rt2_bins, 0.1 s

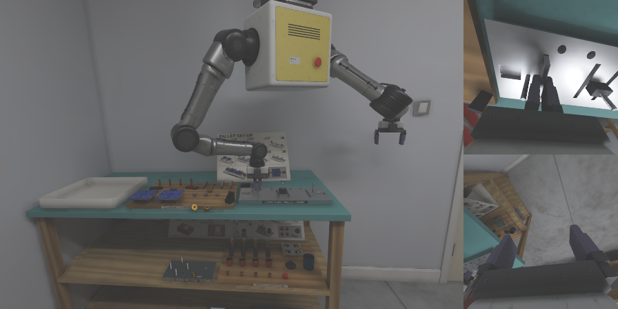R -119 -560 1038, 1 0 -100, -76 -65 -1, 94. L 87 96 873, 0 0 -100, -55 -83 0, 8. Base. Camera -714 638 1228, 87 -45 -20, -47 -88 -4

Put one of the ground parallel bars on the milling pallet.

0 128 128 128 128 128 128 0 128 128 126 128 128 128 254 128 128 128
